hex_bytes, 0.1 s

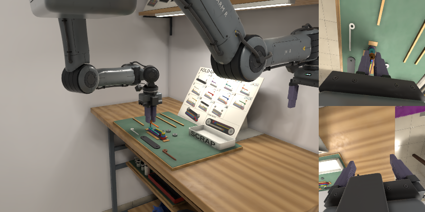R 466 228 780, 0 100 0, 51 0 -86, 94. L -39 382 1111, 0 100 0, 86 0 51, 16. Base. Camera 452, 0 28 96, 100 0 0

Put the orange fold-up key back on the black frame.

8008008008008008000007FA800812800800800DE3800800800
